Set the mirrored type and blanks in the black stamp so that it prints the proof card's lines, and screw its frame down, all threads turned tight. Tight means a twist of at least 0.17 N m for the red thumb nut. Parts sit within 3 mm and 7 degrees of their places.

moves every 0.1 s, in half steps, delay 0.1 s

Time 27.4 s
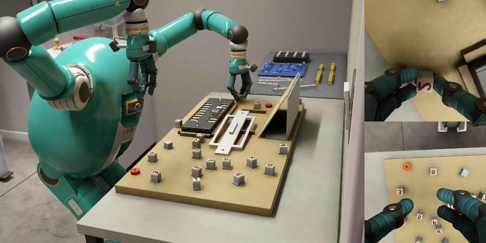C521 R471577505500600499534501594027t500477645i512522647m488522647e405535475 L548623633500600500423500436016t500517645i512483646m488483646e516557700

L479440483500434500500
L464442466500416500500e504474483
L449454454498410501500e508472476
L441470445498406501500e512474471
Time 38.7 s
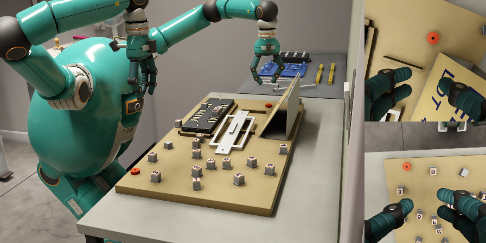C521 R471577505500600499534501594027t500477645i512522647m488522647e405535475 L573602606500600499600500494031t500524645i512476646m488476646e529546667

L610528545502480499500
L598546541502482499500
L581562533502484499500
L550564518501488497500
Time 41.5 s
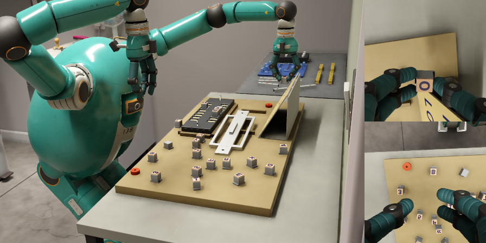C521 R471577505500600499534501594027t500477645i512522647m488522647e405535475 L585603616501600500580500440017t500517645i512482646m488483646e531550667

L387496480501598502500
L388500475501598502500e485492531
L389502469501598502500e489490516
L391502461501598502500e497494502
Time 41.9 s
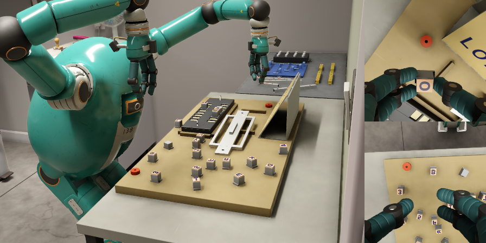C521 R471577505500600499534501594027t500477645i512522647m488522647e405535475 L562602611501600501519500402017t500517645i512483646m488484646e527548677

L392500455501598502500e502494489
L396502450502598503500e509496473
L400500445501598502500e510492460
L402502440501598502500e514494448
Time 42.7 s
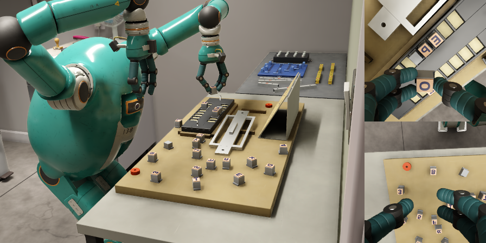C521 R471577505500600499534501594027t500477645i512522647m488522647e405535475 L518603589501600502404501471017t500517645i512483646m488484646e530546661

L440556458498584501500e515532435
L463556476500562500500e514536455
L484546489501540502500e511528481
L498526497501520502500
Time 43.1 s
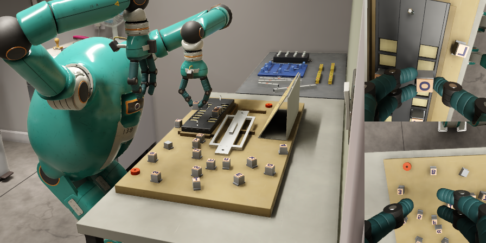C521 R471577505500600499534501594027t500477645i512522647m488522647e405535475 L505613580501600502405500530017t500517645i512483646m488484646e534551647

L500510500
hold
L501500502498498501500
hold
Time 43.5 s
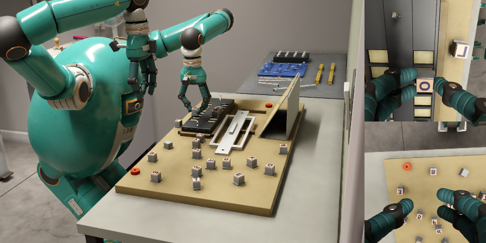C521 R471577505500600499534501594027t500477645i512522647m488522647e405534475 L504617579500600502408499538017t500517645i512483646m488484646e534553647

hold
L502504499502500499500
L503508498502498499500
L502512499502498499500
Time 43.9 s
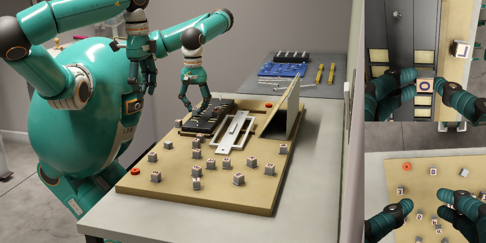C521 R471577505500600499534501594027t500477645i512522647m488522647e405535475 L505617579500600502407499538017t500517645i512483646m488484646e534553647

L502510499
L502508499
L500506500
L500504500
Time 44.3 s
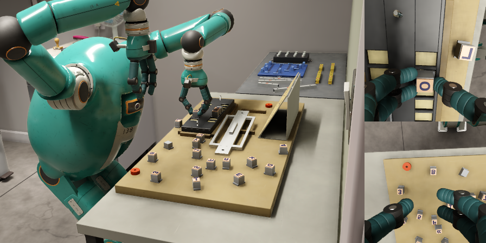C521 R471577505500600499534501594027t500477645i512522647m488522647e405535475 L505619579500600503407499537016t500517645i512483646m488484646e535554646

hold
hold
hold
Lt500498500i500501500m500501500
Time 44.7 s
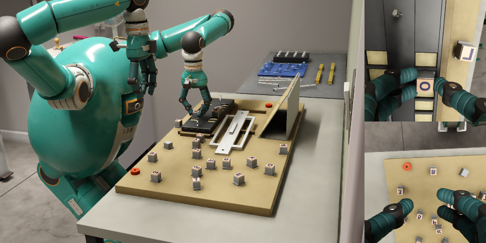C521 R471577505500600499534501594027t500477645i512522647m488522647e405534475 L505619579500600503407499537016t500517645i512483646m488484646e535555646

Lt500501500i500501500m500501500
L500498500t500502500i500498500m500499500
Lt500503500i500497500m500497500
hold
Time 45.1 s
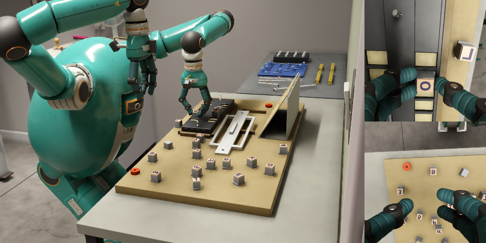C521 R471577505500600499534501594027t500477645i512522647m488522647e405534475 L505619579500600503407499537019t500519645i512482646m488483646e535555646

Lt500502500
Lt500502500m500498500
Li500499500
hold
Lt500501500m500499500
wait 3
R498500497500502500500
R496502491502506499500
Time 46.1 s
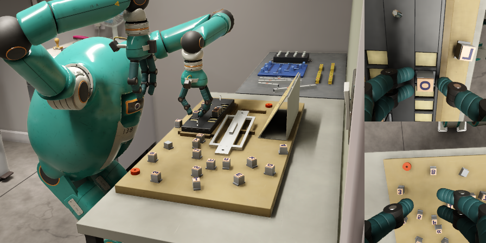C521 R471577505500600499534501594027t500477645i512522647m488522647e405535475 L505619579500600503407499537026t500522645i512479646m488479646e535555646

R495504484503508498500
R494506480502512496500e487522487
R493510478504514495500e483526485
R492514477507516496500e484534479
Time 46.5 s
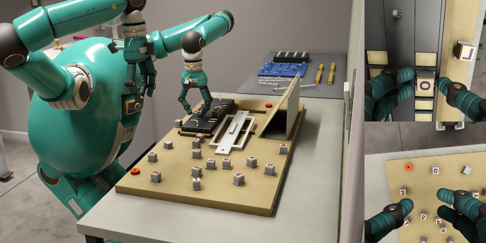C521 R470577502502600501540499592027t500477645i512522647m488522647e403538472 L505619579500600503407499537026t500522645i512479646m488479646e535555646

R494518476508516497500e491542475
R496522476508516497500e497548473
R501528480509516499500e503554472
R506530487509516499500
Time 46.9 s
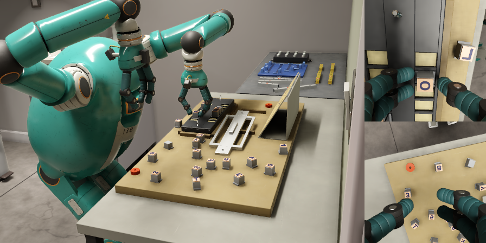C521 R469581498505600506550492586027t500477645i512522647m488522647e401547467 L505619579500600503407499537026t500522645i512479646m488479646e535555646

R510534493508512502500e520558473
R516534502508510502500e531556475
R522534512507506503500e542552477
R525534520505504504500e552550481
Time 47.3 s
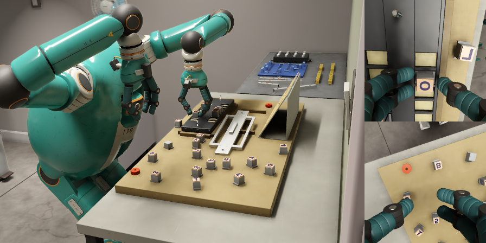C521 R471588496505599512558487580027t500477645i512522647m488522647e405560461 L505619579500600503407499537026t500522645i512479646m488479646e535555646

R529530526502502503500e560544485
R532526532498500504500e566532491
R532522534496496505500e569524496
R529518538495494503500e567520500
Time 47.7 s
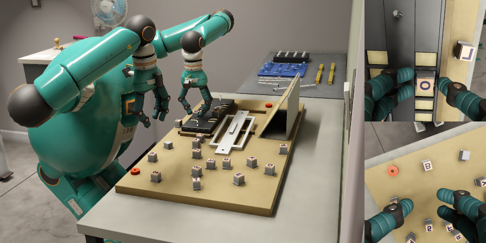C521 R478595503502599513559489580027t500477645i512522647m488522647e422570458 L505619579500600503407499537026t500522645i512479646m488479646e535555646

R527512538492494503500e569514503
R524510537489496502500e564502506
R522508534491496501500e554496510
R518506529491496501500e547496510
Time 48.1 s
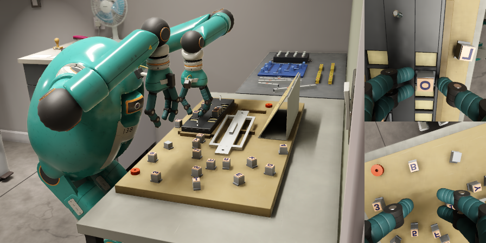C521 R483598510500600507557494582027t500477645i512522647m488522647e433572459 L505619579500600503407499537026t500522645i512479646m488479646e535554646

R514502522493496500500e538492511
R509502518493496500500e529496508
R506500513e522496508
R504500507
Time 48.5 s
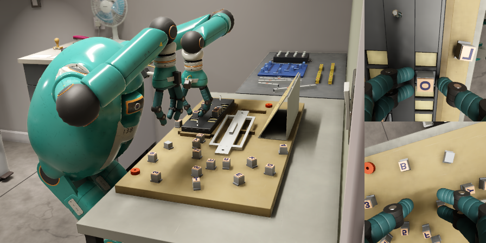C521 R486598515500600500554500584027t500477645i512522647m488522647e443570462 L505619579500600503407499537026t500522645i512479646m488479646e535555646

hold
hold
hold
R511504488499502498500t500498500i500502500m500502500e491492497 L501480502500496500500i500499500m500499500
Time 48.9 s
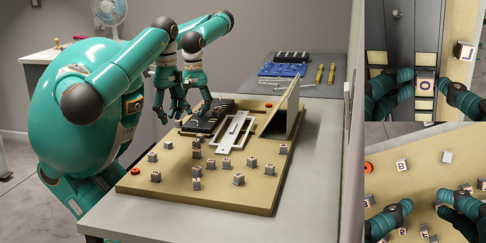C521 R487598515500600500554500584027t500477645i512522647m488522647e443570462 L505619579500600503407499537026t500522645i512479646m488479646e535555646

R524508475499506498500e486484497 L502458506500488500500
R543512456500510500500 L508440531500470500500
R559516440500512500500 L517432560500452500500
R570522428498516501500 L527444590499442498500
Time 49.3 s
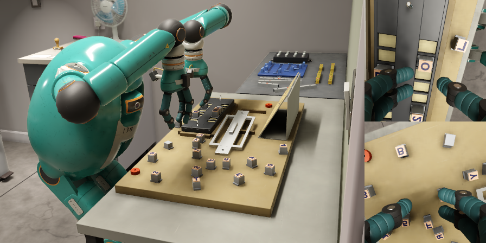C521 R493600509500600500559500581031t500476646i512523647m488523647e441569462 L506610583500600503402499522027t500522645i512478646m488478646e533550650

R576522422497518499500e505478504 L533460610499436498500e468482630
R578522418499518498500e512476507 L534478619500436500500e458494641
R578518418498518497500 L535488620500436500500e449508635
R579524420499518498500 L538494621499436498500e437516634
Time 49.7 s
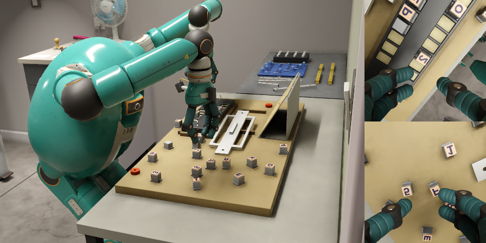C521 R510604493500600501568500573031t500475646i512524647m488524647e443568463 L512602607500600501403500476027t500522645i512478646m488478646e526546676

R578528421497518499500 L538500621500436500500e427522626
R569534429497516499500 L536500622500436500500
R557542441499514498500 L533500621500436500500
R535544463499512498500 L533500617500438500500
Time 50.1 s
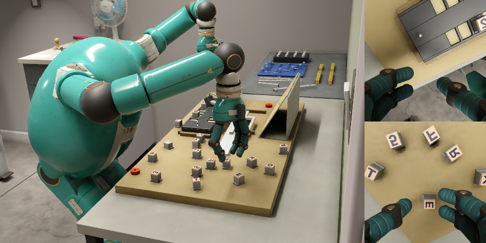C521 R527612476499600501578500563031t500475646i512524647m488524647e455573467 L521602636500600500429500429027t500522645i512478646m488478646e505552708

R516538485 L531500606500444500500
R505522497 L522506579500460500500
R500508500499500498500 L513510546502476499500
L507508519502490499500
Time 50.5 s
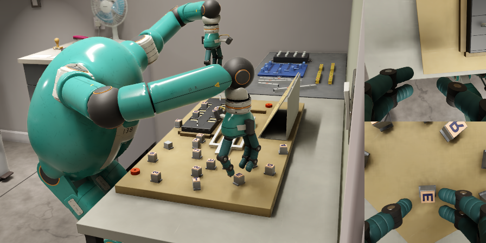C521 R529617474500600500580500561031t500475646i512524647m488524647e456575467 L525603653500600499454499411027t500522645i512478646m488478646e491556718

hold
hold
L499500498500500500500
R501502502t500504500i500495500m500495500
R502514503t500505500i500494500m500494500
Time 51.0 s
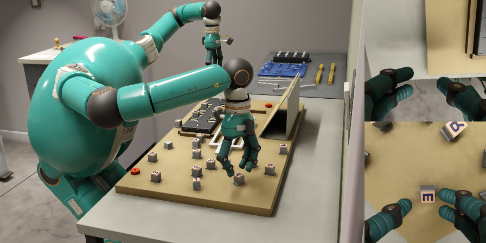C521 R529618474500600500580500560030t500476646i512523647m488523647e456575467 L525603653500600500456500410027t500522645i512478646m488478646e490556719

R503526508500502500500t500505500
R502526506t500501500i500499500m500499500
R502520503t500504499i500496499m500496499
R500512500t500503500i500498500m500498500
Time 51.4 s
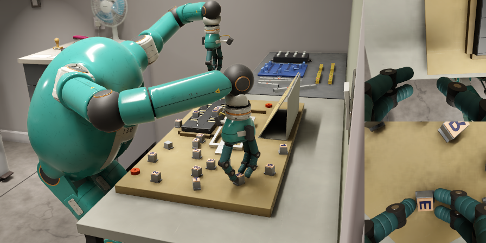C521 R530622475500600500580500560020t500481645i512518647m488518647e456577467 L525603653500600500456500410027t500522645i512478646m488478646e490556719

R500506500t500503499i500497499m500497499
Rt500503499i500497499m500497499
Rt500504499i500496499m500496499
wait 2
R498484501500496500500
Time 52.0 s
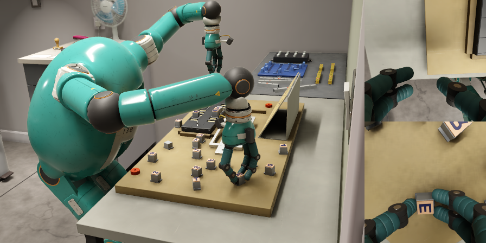C521 R530623475500600500580500560016t500483645i512516646m488516646e456577467 L525603653500600500456500410027t500522645i512478646m488478646e491556719

R500464507500488500500
R498450534500470500500
R496450567500450500500
R494458594500436500500e516480511
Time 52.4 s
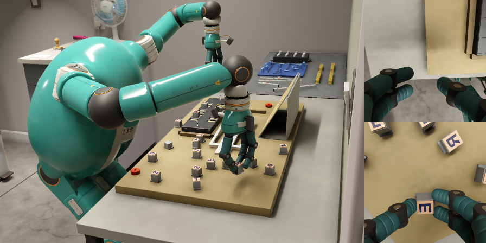C521 R529616480500600500570500572016t500483645i512516646m488516646e456575468 L525603653500600500456500410027t500522645i512478646m488478646e491556719

R492472610501430502500t500503499i500498499
R489484616501430502500
R491492618502430499500e529486519
R491494618502430499500e531482523
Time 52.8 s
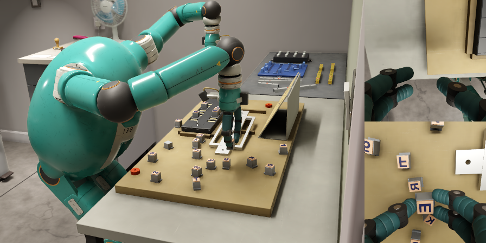C521 R527610503500600499526501597016t500483645i512516646m488516646e461573471 L525603653500600500456500410027t500522645i512478646m488478646e490556719

R489496616503430501500e541490531
R491498618503430501500
R491500618502430499500
R491502618502430499500e549486547
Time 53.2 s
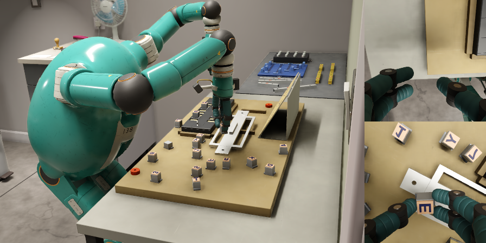C521 R524610528500600500474500597016t500483645i512516646m488516646e469570477 L525603653500600500456500410027t500522645i512478646m488478646e490556719

R491500615502430499500e548476552
R489498616502430499500
R489500616503430501500
R491500611501432502500
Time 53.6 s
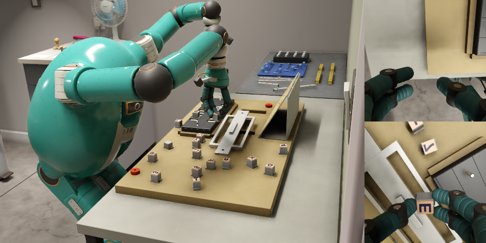C521 R521610553500600500429500570016t500483645i512516646m488516646e480568489 L525603653500600500456500410027t500522645i512478646m488478646e491557719

R492500598502440499500
R495504573502456499500
R497508543502474499500
R499506520502488499500
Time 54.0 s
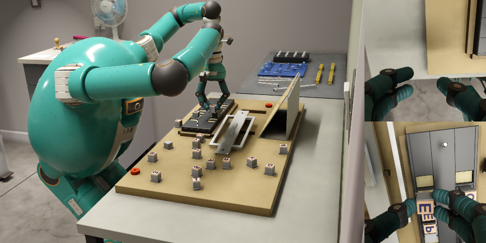C521 R520610571499600500407499538016t500483645i512516646m488516646e490569503 L525603653500600500456500410027t500522645i512478646m488478646e491557719

hold
hold
hold
R501508497
R502518496
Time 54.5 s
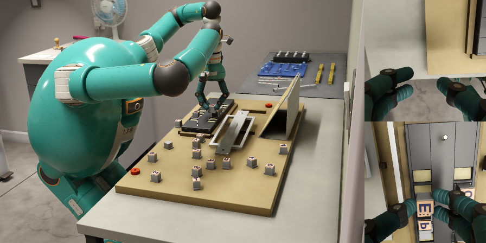C521 R520611573500600501406500535016t500483645i512516646m488516646e490570505 L525603653500600500456500410027t500522645i512478646m488478646e491557719

R502522496501500497500e497506492
R503520498
R502514499
R500514500
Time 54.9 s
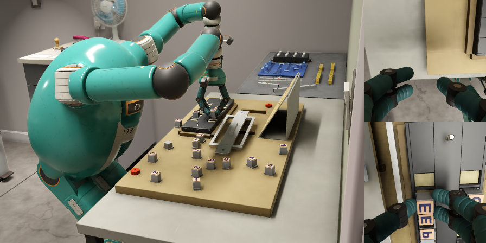C521 R520615572501600501406501535016t500483645i512516646m488516646e490571504 L525603653500600500456500410027t500522645i512478646m488478646e491557719

R500512500
R500508500
L500500500
R500504500
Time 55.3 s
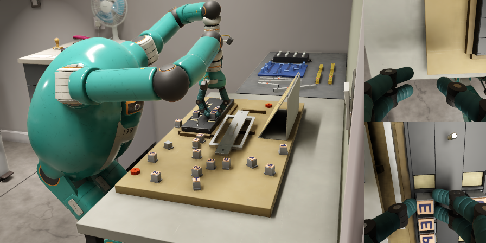C521 R520617572501600501406501535016t500483645i512516646m488516646e490573503 L525603653500600500456500410027t500522645i512478646m488478646e491557719

hold
hold
Ri500498500
Rt500501500i500499500m500499500
Rt500499500i500501500m500501500
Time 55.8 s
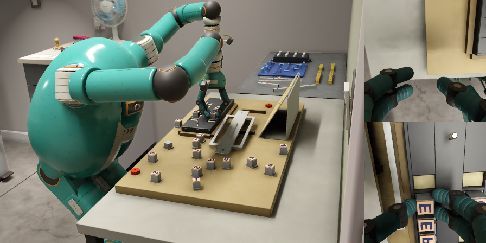C521 R520618572501600501406501535016t500483645i512516646m488516646e490573503 L525603653500600500456500410027t500522645i512478646m488478646e491557719

Rt500498500i500502500m500502500
R502500499t500496500i500504500m500504500
hold
Rm500503500
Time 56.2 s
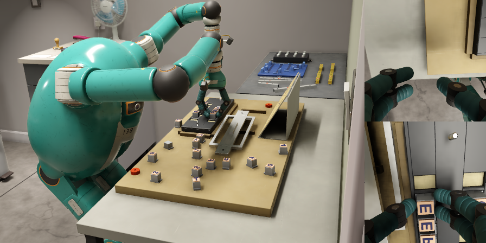C521 R520618572501600501406501535023t500479645i512519646m488519647e490573503 L525603653500600500456500410027t500522645i512478646m488478646e491557719

hold
Ri500501500
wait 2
R500480496t500497500i500503500m500502500
R503464486500504500500
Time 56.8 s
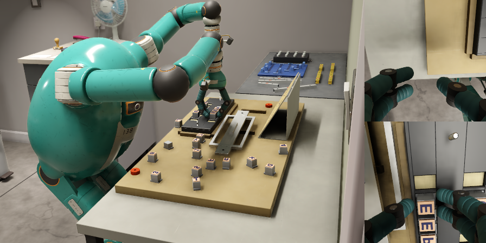C521 R520617572501600501406501535026t500478645i512521647m488521647e490573503 L525603653500600500456500410027t500522645i512478646m488478646e491557719

R512460452500512500500m500502500
R522468417498520501500
R528480392498524501500
R528488382500526500500e455492438
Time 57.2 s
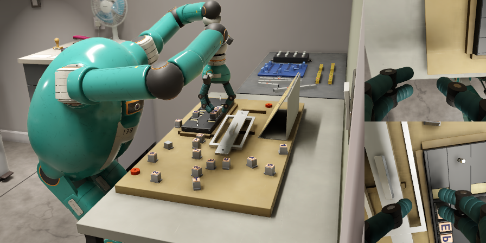C521 R524609557501600500411501547031t500475645i512523647m488523647e485569494 L525603653500600500456500410027t500522645i512478646m488478646e491557719

R529494379500526500500e451492439
R529498379498526501500
R529502379498526501500
R532500380498526501500
